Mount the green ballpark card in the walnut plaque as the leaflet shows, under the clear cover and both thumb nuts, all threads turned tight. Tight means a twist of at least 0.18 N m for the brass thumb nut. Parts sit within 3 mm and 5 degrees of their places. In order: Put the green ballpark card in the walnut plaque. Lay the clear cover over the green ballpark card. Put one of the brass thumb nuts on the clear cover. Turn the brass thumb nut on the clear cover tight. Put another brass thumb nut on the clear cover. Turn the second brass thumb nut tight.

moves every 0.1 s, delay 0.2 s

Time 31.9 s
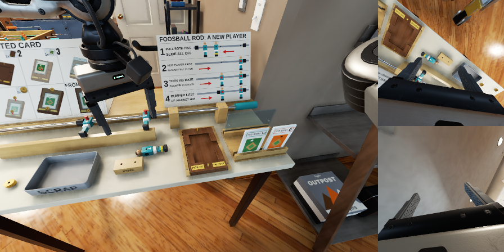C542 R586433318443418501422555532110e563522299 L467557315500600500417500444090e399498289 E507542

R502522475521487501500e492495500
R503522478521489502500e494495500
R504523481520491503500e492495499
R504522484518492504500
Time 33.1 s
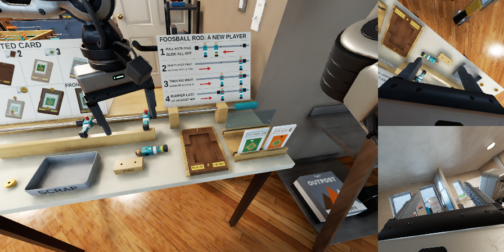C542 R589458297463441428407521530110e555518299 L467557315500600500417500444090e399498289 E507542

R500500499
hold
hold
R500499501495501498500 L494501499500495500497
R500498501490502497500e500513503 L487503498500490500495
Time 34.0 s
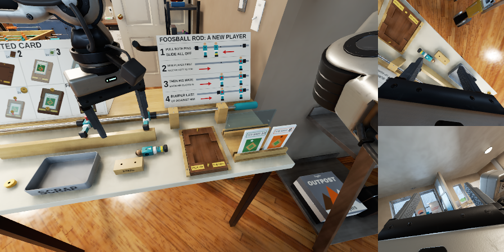C542 R589458297460435436409527530110e554524300 L462559314500600500425500434085e395500286 E507542

R497498505482505494500 L475506496500481500500
R496498505483505493500 L475505496500481501500e483509483
R496500506483506493500 L475505496500480501500e484510483
R497501507483506493500e512517498 L475506496500481500495e484514483
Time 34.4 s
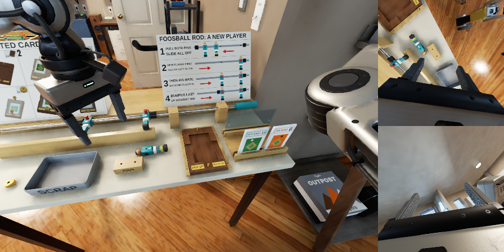C542 R588456299449424459414542528110e557534300 L451561313501600500447501415079e386505279 E507542

R496501507483506493500 L475506497500481500500
R495502508483506493500 L475506497500481500497
R494503508483507492500 L475506496499481500500
R493503509484507492500 L474505496499481500497
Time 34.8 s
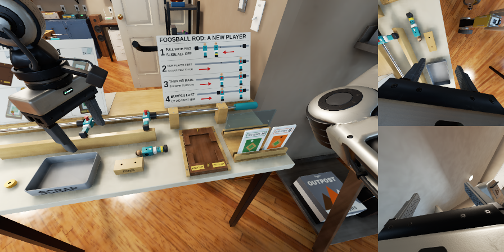C542 R586457302438423484422558522110e562541299 L440564311500600501475501403074e379512271 E507542

R493504510484507492500 L475505496500481501500
R493505510484507491500 L475506496500481501497
R493506511485507491500 L475506496500481500500
R492506512485507491500 L475506497500481500497
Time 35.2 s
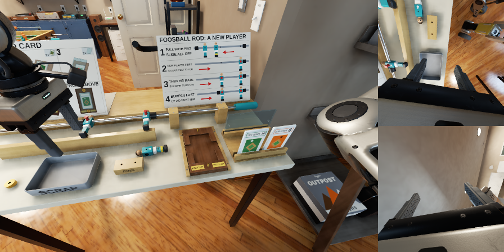C542 R583458306429430509431571514110e569546297 L429566309500600500504500400068e374521263 E507542

R491507513485508490500 L475506497500481501500
R491509513485508490500e514499496 L475505496500481501497
R490509514485508491500 L475505496500481500500
R489509515486509490500 L475506496500480500497
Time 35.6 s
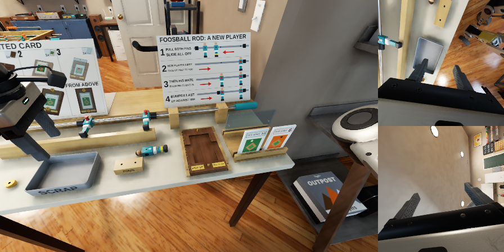C542 R579461311423446532443582503110e576547295 L418569308500600500532500405062e371530255 E508542

R488510516486509490500 L475506496500480501500
R489511516486509490500e514501494 L475505496500481501497
R488512518487510490500e515499493 L475506497500481500500e499509484
R487513519487511490500e516499493 L475506497500481500497e500505484
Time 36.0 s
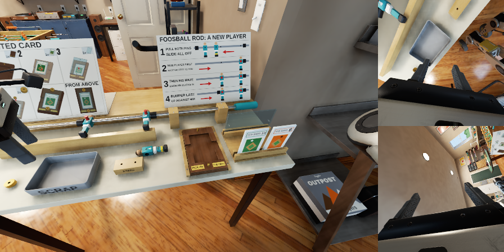C542 R575465318422466552455589490110e582546293 L407571306500600500559500419056e370538248 E508542

R486514520487511490500e513498494 L475506496500481500500e500504485
R485515521488511490500 L475505496500481500497e500502485
R484515522488512490500e507495497 L475505497500481500500e500499486
R483515523488512491500e512494494 L475506497500481501497e500497487
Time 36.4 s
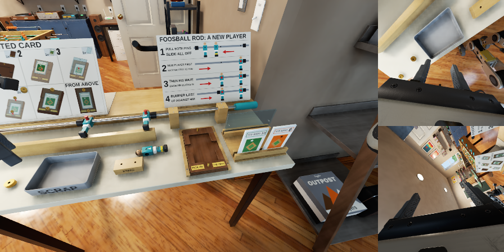C542 R569470326428490569466592478110e588545291 L395573304500600500580500440050e370542241 E507542

R483516525489513492500e510493495 L475506496500481501500e500496486
R482517526490514492500e500492501 L475506496500481500497e500496487
R480517528490514492500 L475506496500481500500e501500491
R479518529490515492500 L475506496500481500500
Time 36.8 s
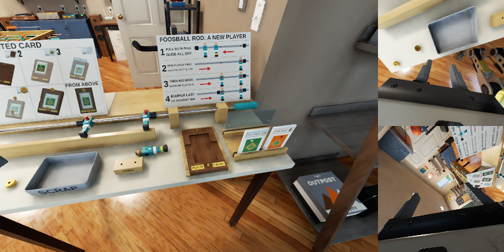C542 R562478337442513581474591467110e592543289 L384576303500600500594500465044e370541235 E507542

R479519530491516493500 L475505497500481500500
R478521530492516494500 L475506496500481500500e500494493
R478522527494516493500 L475506496500481500500e500494495
R479523521497515490500 L475505496500481501500e501501496
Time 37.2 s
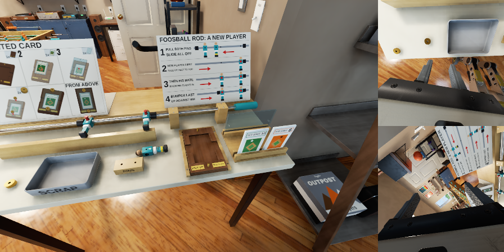C542 R553486349464531588476588459110e588539292 L373579301500600500600500494041e370541231 E507542

R484523510501512487500 L475505497500481501500
R490524499503509485496 L475506496500481500500
R495523491505507483500 L475506496500481500500
R496522487506505482495 L475505496500481500500
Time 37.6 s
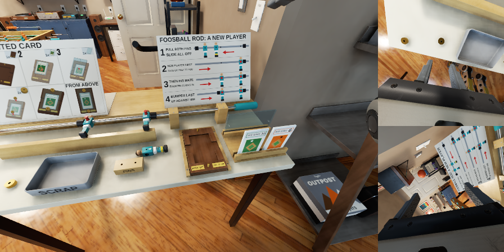C542 R544496358490538592480590460110e582538294 L362581299500600500597500523041e370540229 E507542

R497523485505504482500 L476505496500481501500
R499523485504504482500 L475506497500480501500
R499524485504503481500 L475506497500480500500
R499525485503503481496 L475506496500481500500e500502503
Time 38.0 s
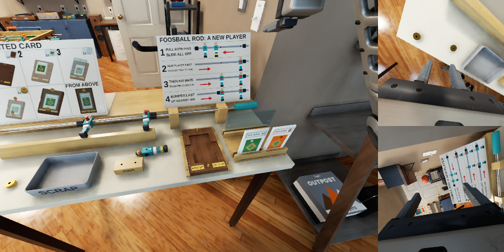C542 R542506353507531595501595469104e585542292 L351584297500600500586500550041e370540229 E507542

R499526485503502481500 L475505496500481501500e499502506
R499526485503502481500 L475505497500481501500e499500507
R500527486502502481500 L476505497500481500500
R501529486501501481496 L476506496500481500500
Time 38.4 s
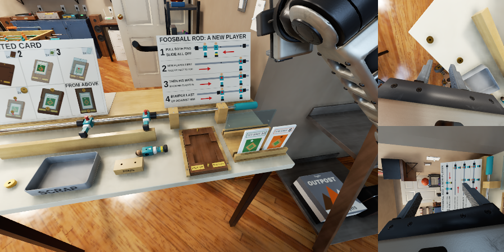C542 R542516346519521596528592474100e590546289 L340586296500600500568500574041e370540231 E507542

R501531486501500481500 L478508497500481501500
R502532486501500481497 L482510497500481501500
R502533487500499481500 L487513498500481500500
R503534487499499481500 L492515499500481500500
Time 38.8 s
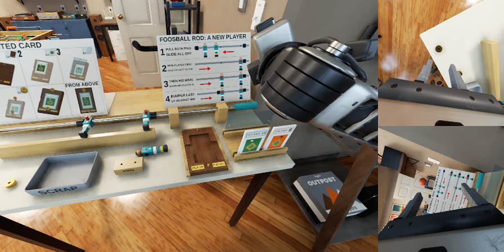C542 R542529340525512596553581476096e595549286 L330589294500600500543500590041e370538235 E508542

R504536487499498481500 L496518500500481501500
R504538488499496481495 L499519500500481501500
R504540489499495482500 L500520500500481500500e501505501
R505541490499494482500 L500520500501481500500
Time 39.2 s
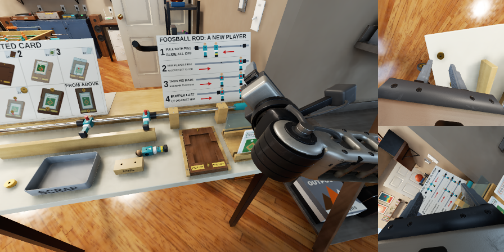C542 R543544334526504597575562477093e600553280 L326596294500600500516500599041e369538237 E507542

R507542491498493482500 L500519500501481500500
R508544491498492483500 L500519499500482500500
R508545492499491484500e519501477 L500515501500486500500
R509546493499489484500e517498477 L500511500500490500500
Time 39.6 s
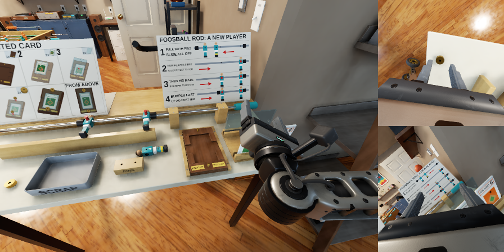C542 R545562330517499598591539484088e608556272 L326605294500600500486500599041e370539237 E508542

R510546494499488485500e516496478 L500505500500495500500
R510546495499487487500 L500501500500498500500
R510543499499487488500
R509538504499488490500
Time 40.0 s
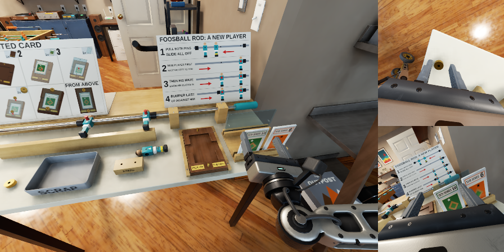C542 R549582326501498600599515499088e615556262 L326609294500600500471500596041e369539238 E507542

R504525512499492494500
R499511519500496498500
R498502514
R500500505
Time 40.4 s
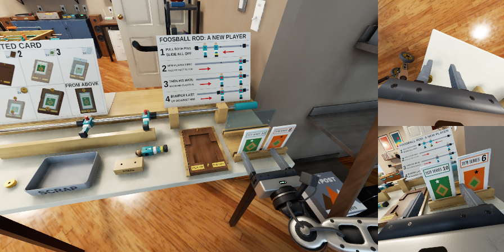C542 R552598328484500599599501516088e617556257 L326609294500600500470500595041e369539239 E507542

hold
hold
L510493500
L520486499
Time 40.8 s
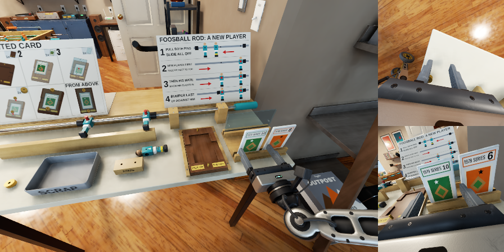C542 R552598332483500599599501517088e616556259 L326609294500600500470500595041e369539239 E507542

L529490497
L533500497
R499500500 L528508498e503505484
L520512499e502504491
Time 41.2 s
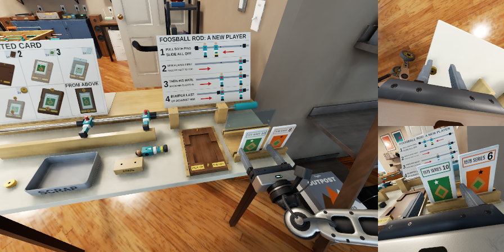C542 R552598332483500599599501517088e616556259 L334606293500600500470500595041e370540232 E507542

L510509499e501502496
Le500501500
hold
hold
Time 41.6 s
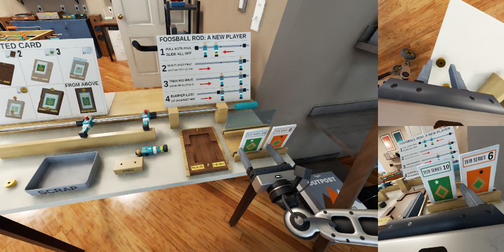C542 R552598332483500599599501517088e616556259 L343609292500600500470500595041e371541227 E507542

R499500505500500499496 L500505501500500500497
R498499510 L500510500
R498499512500500500500e496497509 L499512500
R498500511 L499510500
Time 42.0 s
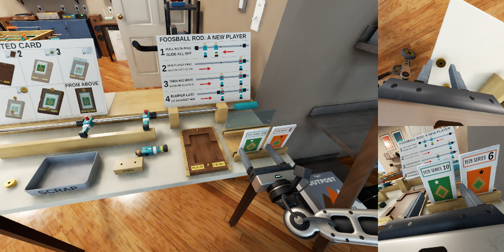C542 R552598333483500599599500517084e616556259 L343610293500600500470500595038e371541228 E507542

L499506500
hold
L500500499
R501500500500500500488 L500500499500500500475
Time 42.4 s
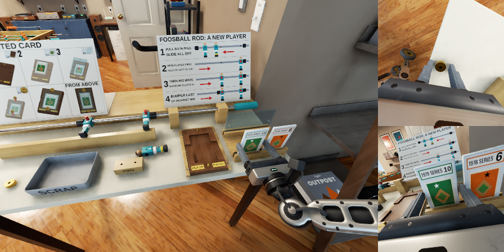C542 R551598337483500599599500517084e615555262 L342614293500600500470500595038e370541229 E507542

L500500500
hold
hold
hold
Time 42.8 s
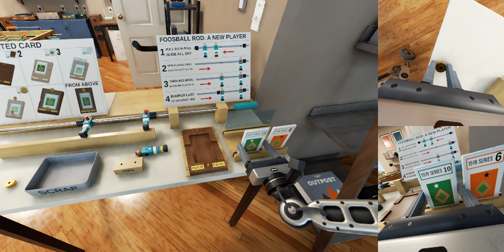C542 R551598337483500599599500517079e615555262 L342614292500600500470500595024e370541229 E507542

R500500500500500500504
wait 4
R500488500 L500487500
R498476500 L501473500
R493471501498501499500 L502463500500501500500e501501494
R485475502495502497500 L504459502500502500500e501500495
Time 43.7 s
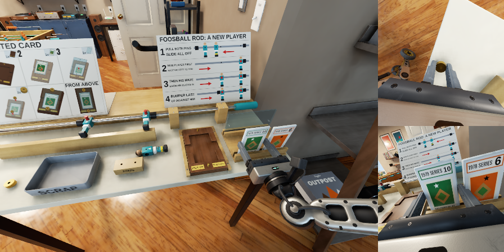C542 R551594337483500599599500517079e615554262 L342611293500600500470500595024e371541228 E508542

R475485503490503495500 L513460507500505500500e500498499
R468496504486504494500 L523465511499508500500e499498504
R467503504484504494500 L535475517499512500500
R470505504482503494500 L544486522500515499500
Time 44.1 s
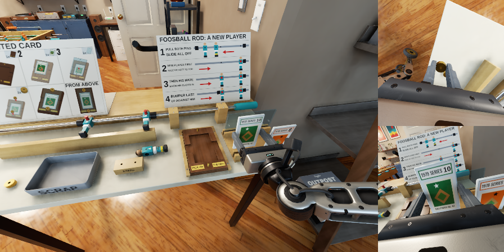C542 R543586338487512599599497513079e615550265 L347593295499600500475500597024e371541226 E507542

R474505504482503496500 L548492523500517499500
R477506503482503497500e475487526 L549495523500518499500
R480507503481503497500e478487522 L549496524500517500500
R482506503481502497500e479489518 L549496524500517500500
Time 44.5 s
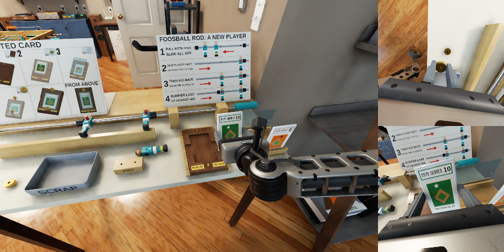C542 R530588340494537593599492510079e604547279 L365587304500600500498500600024e370539231 E507542

R483507502481501498500e481490515 L549496524500517499500
R485507502482501499500e482490513 L549496524500517499500
R487508503482501499500 L549495524500517499500
R488508502481501499500 L549495524500518500500
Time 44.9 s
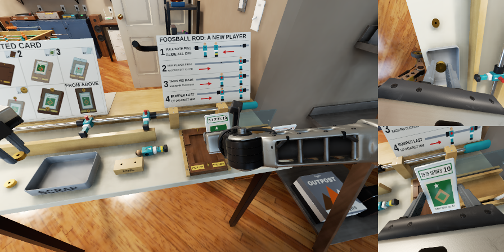C542 R522591341498562578599491509079e594543287 L387586314500600500524500597024e369535243 E507542

R489507502481501500500 L549496523500518500500
R489507501482500500500 L548496523501517499500
R490508501482499499500 L547495523501516499500e516486540
R491508501481499499500 L545496522500516500500
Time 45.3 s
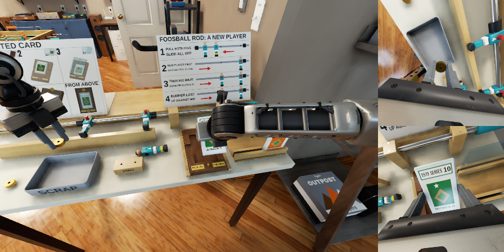C542 R517594342500581558599493510079e587539292 L408584325499600499549501587024e372531260 E507542

R493507502481500500500 L536496519500513500500
R494507502482500500500 L526498512500509499500
R494507501482499500500 L513499506
R494507500482498500500 L504500502501501500500
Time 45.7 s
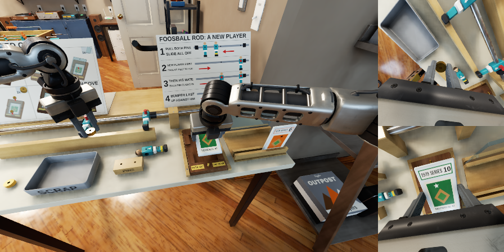C542 R513597343500594533599495513079e580538295 L426582333500600499567501575024e379525277 E507542

R495510501483498499500
R496514501485499499500
R497518501491499500500
R499520500496499500500
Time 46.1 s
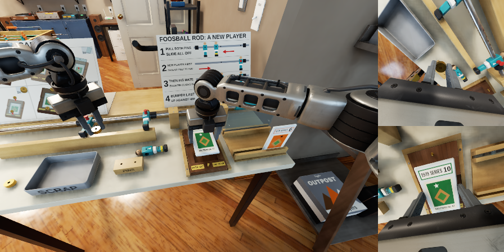C542 R511601343501600507599498516079e571541298 L428582334500600500568500573024e381525280 E507542

R500513500
R500505500
hold
hold
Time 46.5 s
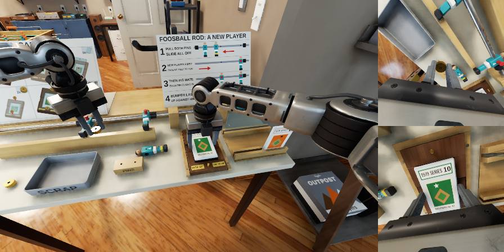C542 R510608343501600500598499517079e566545298 L428582334500600500568500573024e381525280 E507542

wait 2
R502502501499501500500
R503504501
R501505500
R500505500
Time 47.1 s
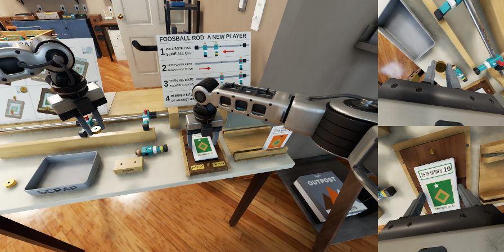C542 R511608343501600500599499517079e566545298 L428582334500600500568500573024e381525280 E507542

R500506500
R501506499
R501505499
hold
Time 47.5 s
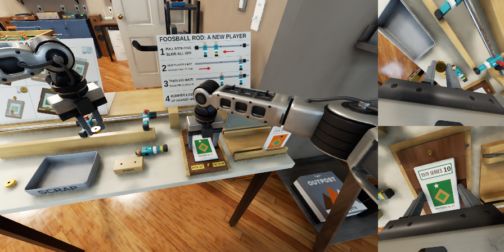C542 R511610344500600500599500516079e566546298 L428582334500600500568500573024e381525280 E507542

hold
R500499499
R500496499
R500492500
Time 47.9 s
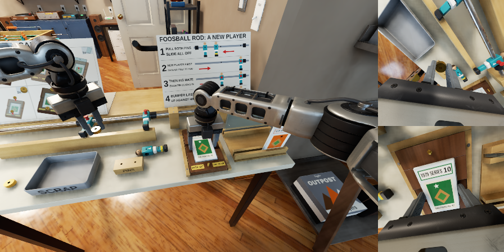C542 R511611344500600500599500517079e566546298 L428582334500600500568500573024e381525280 E507542

R500491500
R500494500
hold
hold
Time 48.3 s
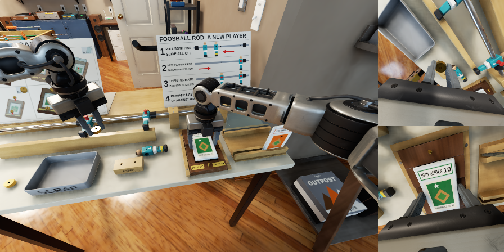C542 R511608343501600499599499517079e566545298 L428582334500600500568500573024e381525280 E507542

hold
R500502500497500500500
R500504500495500499500
R499505499496500499500
R500506500
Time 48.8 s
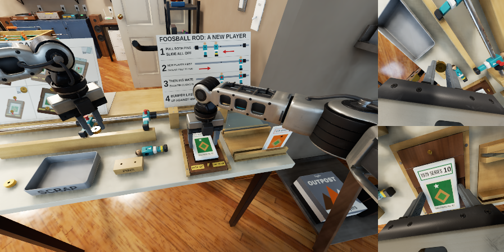C542 R511608343501600496599500516079e565545298 L428582334500600500568500573024e381525280 E507542

R500507500
R500507500
hold
hold
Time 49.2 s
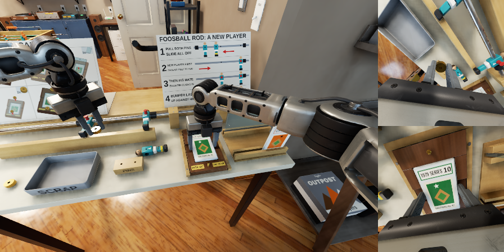C542 R511611343502600494599499516079e563547298 L428582334500600500568500573024e381525280 E507542

hold
R500500500500500500510
R500500500500500500509
hold
hold
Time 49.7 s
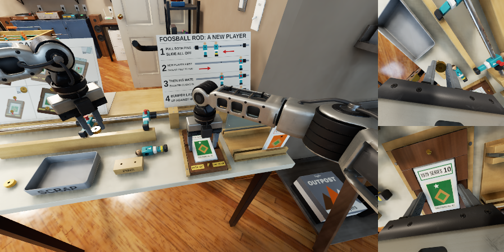C542 R511612343502600494599499516087e563547298 L428582334500600500568500573024e381525280 E507542

R500494500
R500482500e502487502
R501472501500502500500
R503468502501504499497
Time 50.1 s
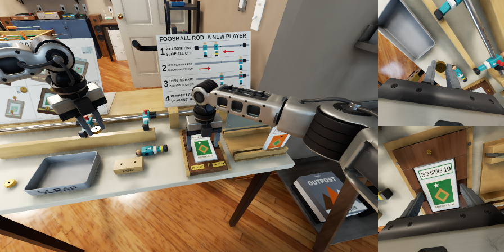C542 R511610343502600494599499516088e563547298 L428582334500600500568500573024e381525280 E507542

R505472505503507497500
R508478509506512496500
R510484510507515495488 L500499500
R511487510508515494500
